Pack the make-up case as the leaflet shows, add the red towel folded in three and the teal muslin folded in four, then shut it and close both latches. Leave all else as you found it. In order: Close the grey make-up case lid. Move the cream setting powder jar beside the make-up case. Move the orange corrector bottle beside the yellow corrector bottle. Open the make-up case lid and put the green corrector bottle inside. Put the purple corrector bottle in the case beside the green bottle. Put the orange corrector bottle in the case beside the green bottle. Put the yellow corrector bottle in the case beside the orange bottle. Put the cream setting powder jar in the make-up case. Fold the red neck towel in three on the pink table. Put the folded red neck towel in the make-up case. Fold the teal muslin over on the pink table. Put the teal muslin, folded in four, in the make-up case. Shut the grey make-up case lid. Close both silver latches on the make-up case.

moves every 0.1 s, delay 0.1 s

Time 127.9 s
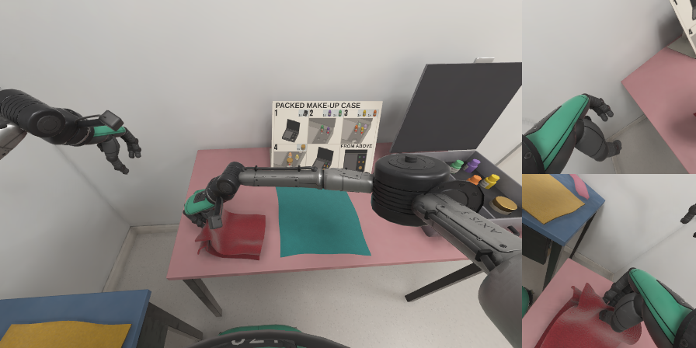C546 R460628325499600500400499510008t513525624i520548625m502547625r487548622l472549609e561561302 L416588345500600500506500400045t515483624i523423625m506424625r490459565l478461559e383561246 E497544

R532454500500510500500
R533455500500510500500
R535456501499511499500
R538458502499512499500e537476491
R540461504499513500500e537477488
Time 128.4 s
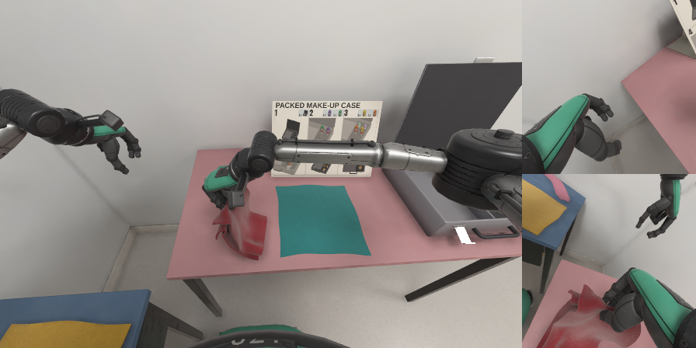C546 R478605325499600500404499528008t512525624i520547625m502547625r487548622l472549609e583549301 L416588345500600500506500400045t515483624i523423625m506424625r490459565l478461559e383561246 E497544

R543465507499514500500e537481484 L500500500
R546470510499516499500e538483480
R549475512499518499500
R551480513500519499500
R551482514500519499500
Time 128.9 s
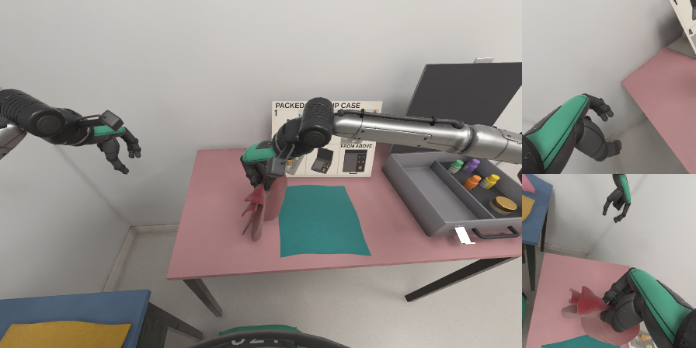C546 R502589330499600500416500554008t510525624i520547624m502548625r487548622l472549609e602539292 L416588345500600500506500400045t515483624i523423625m506424625r490459565l478461559e383561246 E497544

R551483515500519500500t508536487
R551484515499519500500
R551485515499519499500
R551484515500519499500
R551484515500520499500e518491474
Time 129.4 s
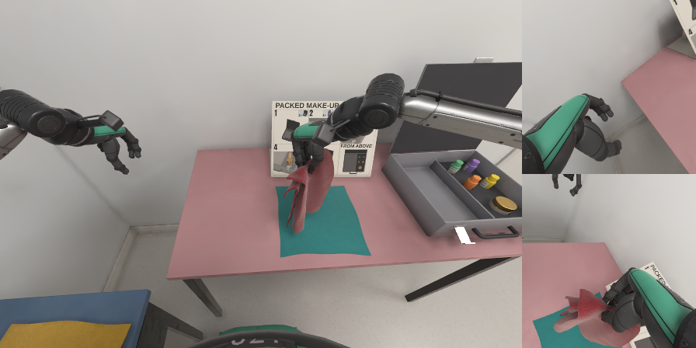C546 R529580338499600500439500579007t509525624i520547624m502548626r487549623l472549609e617536277 L416588345500600500506500400045t515483624i523423625m506424625r490459565l478461559e383561246 E497544

R551484515500520499500e514491477
R551485515499519499500e512495478
R551484515500519499500
R551484515500519499500
R551486514500519499500
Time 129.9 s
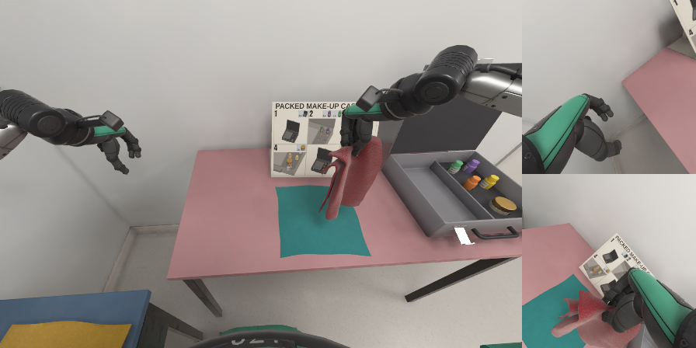C546 R556573347500600500471500596007t507525624i520546624m502548626r487549623l472549609e625533265 L416588345500600500506500400045t515483624i523423625m506424625r490459565l478461559e383561246 E497544

R551484515500519500500
R539488511500515500500
R519494505500508500500
R504498501
hold
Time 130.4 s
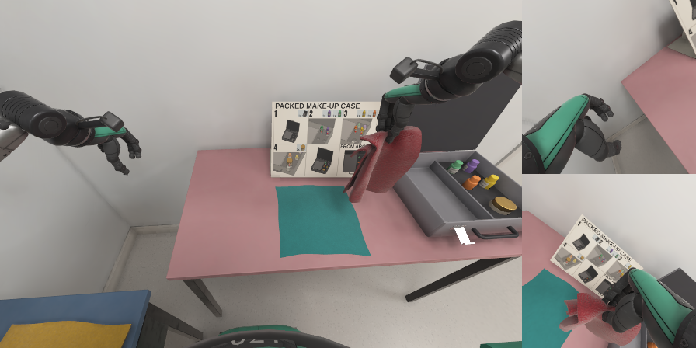C546 R575567352499600500494500600007t507525624i520546624m502548626r487549623l472549609e627532260 L416588345500600500506500400045t515483624i523423625m506424625r490459565l478461559e382562246 E497544

R499499500500500499500
hold
R500500500
hold
hold
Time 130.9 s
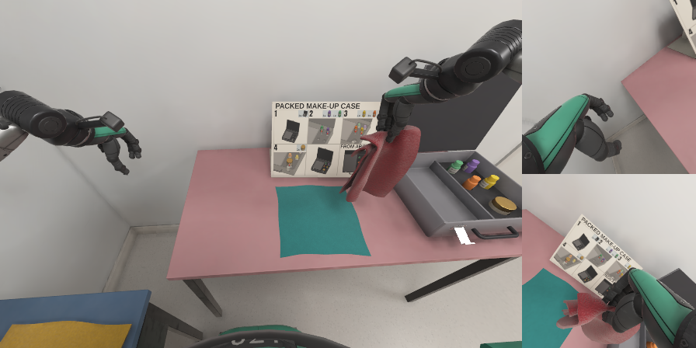C546 R575567352500600500494500600007t507525624i520546624m502548626r487549623l472549609e627532260 L416588345500600500506500400045t515483624i523423625m506424625r490459565l478461559e383562246 E497544

hold
hold
hold
hold
B500496500
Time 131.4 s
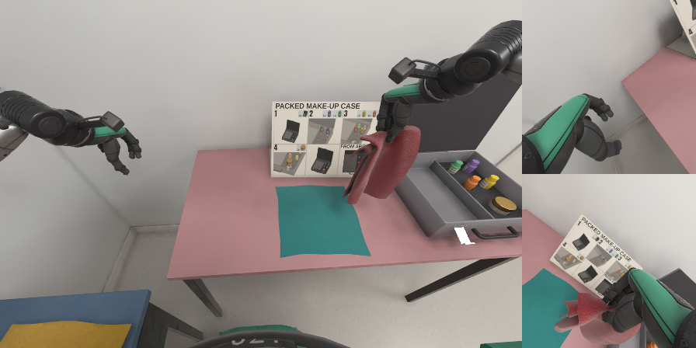C546 R575567352500600500494500600007t507525624i520546624m502548626r487549623l472549609e627532260 L416588345500600500506500400045t515483624i523423625m506424625r490459565l478461559e383562246 E497544

B500489500
B499480500
B499473500
B498465500
B498459500
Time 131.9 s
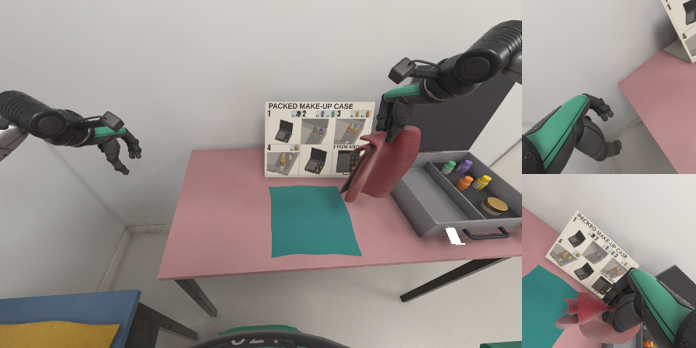C546 R575567352500600500494500600007t507525624i520546624m502548626r487549623l472549609e626532260 L416589345500600500506500400045t515483624i523423625m506424625r490459565l478461559e381561246 E497544

B498454501
B498450501
B498446500
B498443500
B498442500
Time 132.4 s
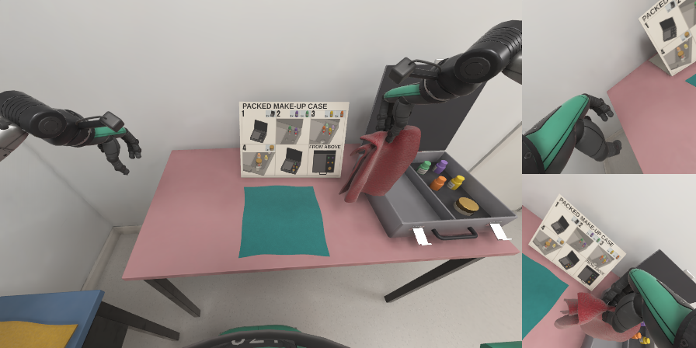C546 R575567352500600500494500600007t507525624i520546624m502548626r487549623l472549609e624532260 L416588345500600500506500400045t515483624i523423625m506424625r490459565l478461559e380562246 E497544

B498443501
B498444501
B498446501
B498450500
B498455500
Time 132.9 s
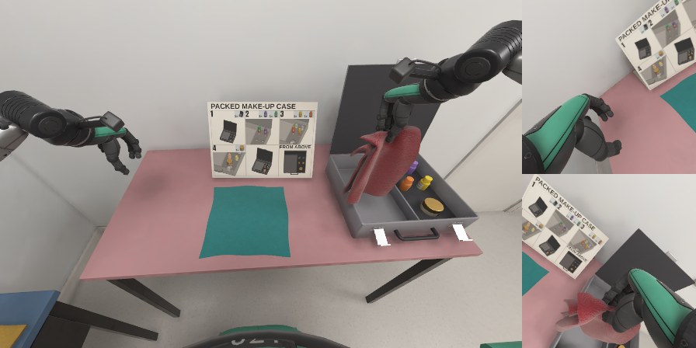C546 R575567352500600500494500600007t507525624i520546624m502548626r487549623l472549609e624532260 L416588345500600500506500400045t515483624i523423625m506424625r490459565l478461559e380562246 E497544

B498460500
B499467500
B499474500
B499482500
B499490500
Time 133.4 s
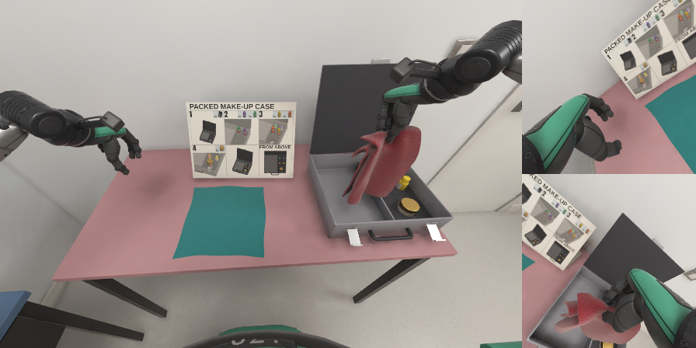C546 R575567352499600500494500600007t507525624i520546624m502548626r487549623l472549609e625532260 L415588345500600500506500400045t515483624i523423625m506424625r490459565l478461559e381562246 E497544

hold
hold
hold
hold
hold
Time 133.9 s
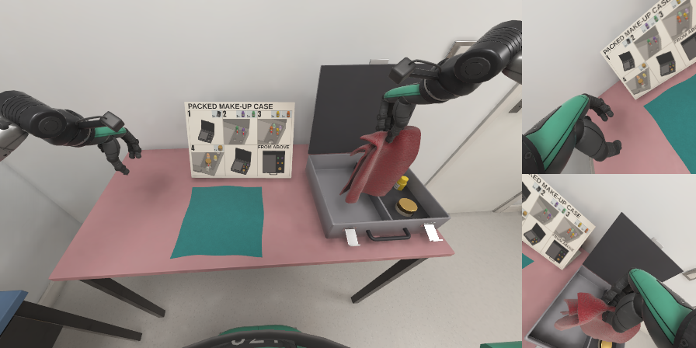C546 R575567352500600500494500600007t507525624i520546624m502548626r487549623l472549609e627532260 L416588345500600500506500400045t515483624i523423625m506424625r490459565l478461559e383562246 E497544

hold
hold
hold
hold
hold
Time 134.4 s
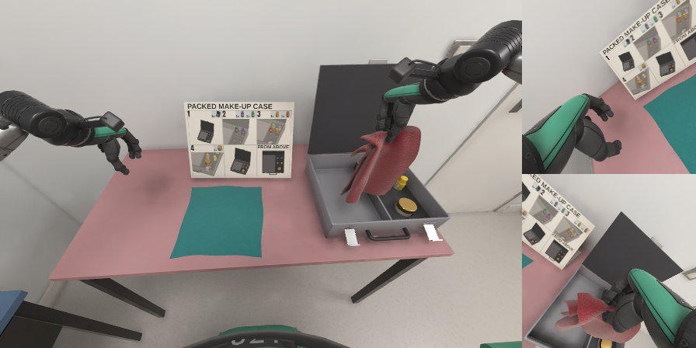C546 R575567352500600500494500600007t507525624i520546624m502548626r487549623l472549609e627532260 L416588345500600500506500400045t515483624i523423625m506424625r490459565l478461559e383562246 E497544

hold
hold
hold
hold
hold
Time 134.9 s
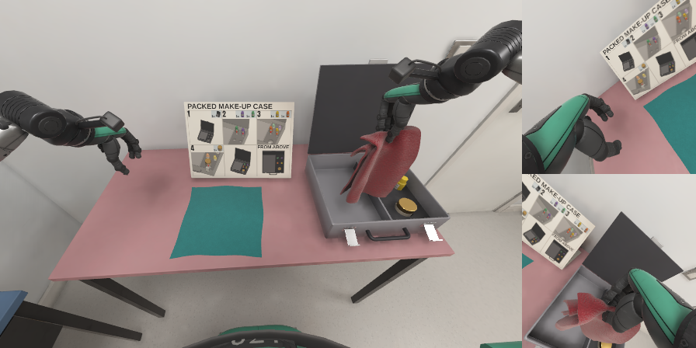C546 R575567352500600500494500600007t507525624i520546624m502548626r487549623l472549609e627532260 L416588345500600500506500400045t515483624i523423625m506424625r490459565l478461559e383562246 E497544

hold
hold
hold
hold
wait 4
R496516503
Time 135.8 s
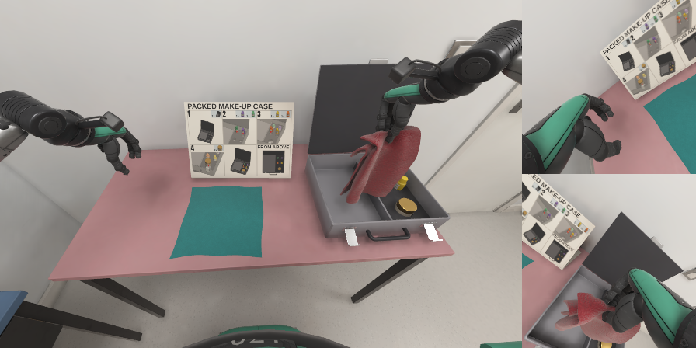C546 R575567352500600500494500600007t507525624i520546624m502548626r487549623l472549609e627532260 L416588345500600500506500400045t515483624i523423625m506424625r490459565l478461559e383562246 E497544

R493533505
R494542504
R496540500
R498536493
R500532485
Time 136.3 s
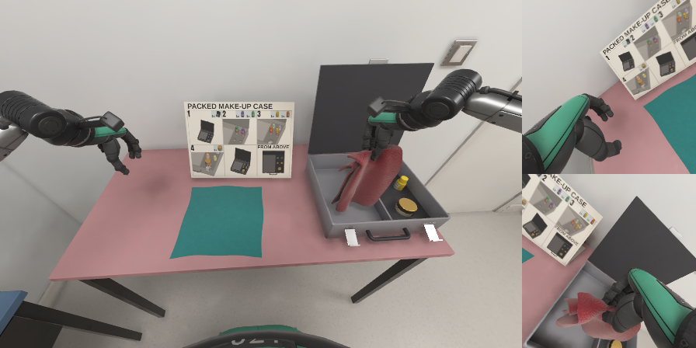C546 R572585353500600500494500600007t507525624i520546624m502548626r487549623l472549609e626536261 L416588345500600500506500400045t515483624i523423625m506424625r490459565l478461559e383562246 E497544

R501526477
R502521473
R502521477502501500500
R503523486504500500500
R503525503505500500500
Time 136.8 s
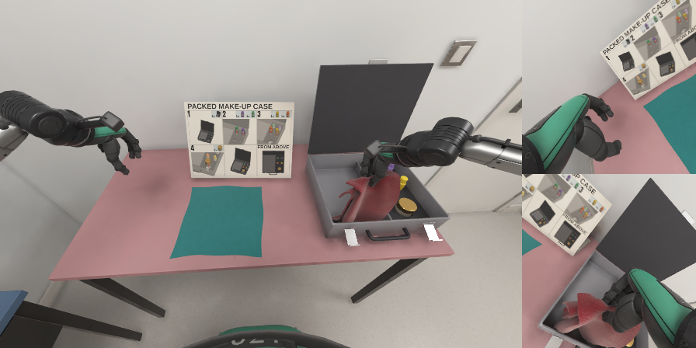C546 R573598343500600502495498600007t507525624i520546624m502548626r487549623l472549609e629537253 L416588345500600500506500400045t515483624i523423625m506424625r490459565l478461559e383562246 E497544

R503526519507500500500
R504526527509500500500
R504527528509500500500
R504526528509500500500
R504525527510501500500
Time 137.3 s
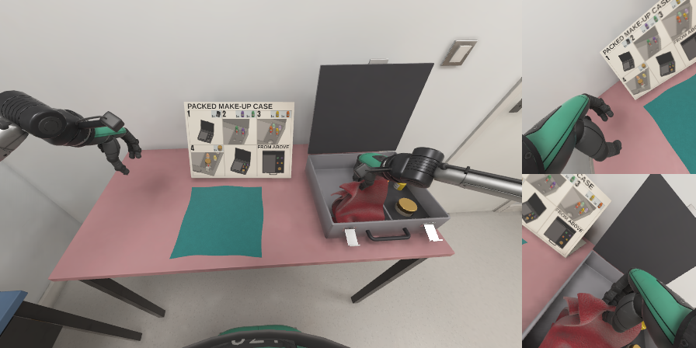C546 R575612354499599515494485599007t507526624i520546624m502549626r487550623l472549609e627541257 L416588345500600500506500400045t515483624i523423625m506424625r490459565l478461559e383561246 E497544

R504524527511501500500e492512516
R503522526512500501500
R502519526513500501500
R502519524514500500500
R501517524515500500500
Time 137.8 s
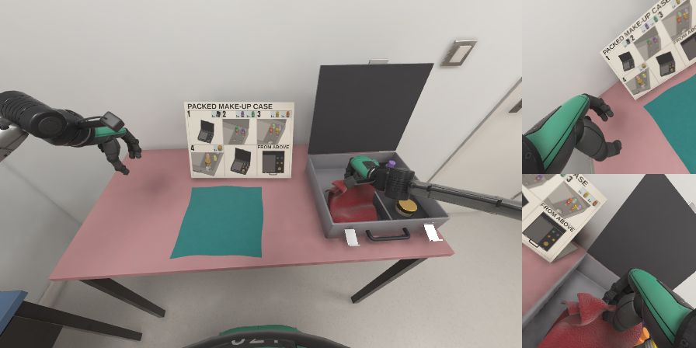C546 R576624368498594534495466594007t507526624i520546624m502550627r487550623l472549609e623549265 L416588345500600500506500400045t515483624i523423625m506424625r490459565l478461559e383562246 E497544

R501517524515500501500
R501517524515500501500
R501516522514500501500
R500510514509501500500
R500503505504501500500
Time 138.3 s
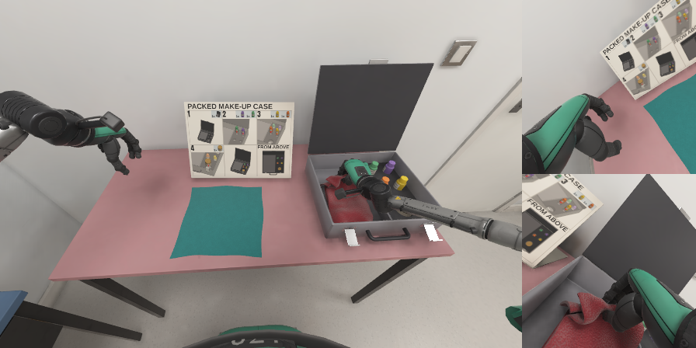C546 R576633381496583555495445583006t507527624i520547624m501550627r487550623l472549609e616563269 L416588345500600500506500400045t515483624i523423625m506424625r490459565l478461559e383562246 E497544

hold
hold
R500499501501500500500
R500499501
hold
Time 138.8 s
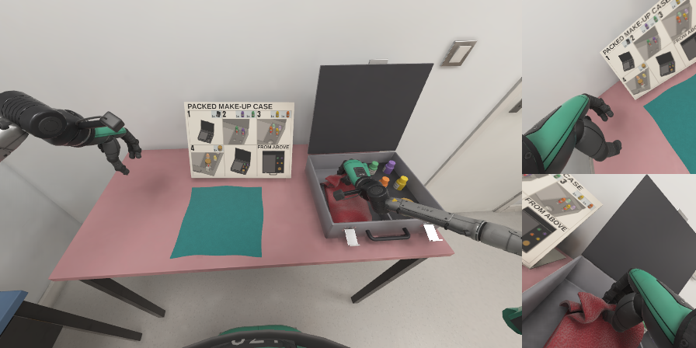C546 R576633382497582557495443582006t507527624i520547624m501550627r487550623l472549609e614565269 L416588345500600500506500400045t515483624i523423625m506424625r490459565l478461559e383562246 E497544

hold
hold
R500499503t510533489i498484492 L509507499500502499500t500498500i500503500m500502500
R500498506t509524493i500494497m503496496r500504499l498506501 L518515499500504497500t500496500i500502500m500501500
R500498507t508505499i501516502m502513499r500515500l498517501 L523519499500504496500t500490498i500505499m500504499r500500498l501500498
R500499507t507491501i501527501m500522498r500526500l499524501 L523519500500504497500t500498500i500501500m500501500r500501500l501500500
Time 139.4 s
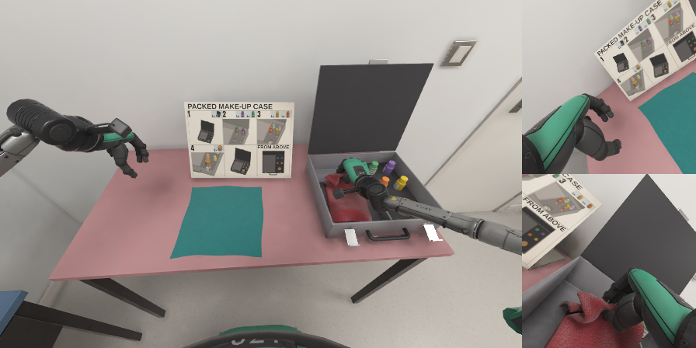C546 R576633383497582557495443582008t508528624i522549625m503553627r487553623l471552610e614566270 L420593345503600500502500400041t515481624i523425625m506425625r490459565l478461559e383563246 E497544

R499499507t507487501i500525500m501522498r501519499l502523499 L523519499500505497500t500502500
R500498507t504486501i498518498m501517498r501509498 L522518499500505496500m500499501r500500502
R499498506t501494500i498507499m501507500r501504498l502507499 L522518498500504496500
R500498506t500499500i499501500m501501500 L522518499500504497500
R500499507t499501500r500503500 L522519499500504497500
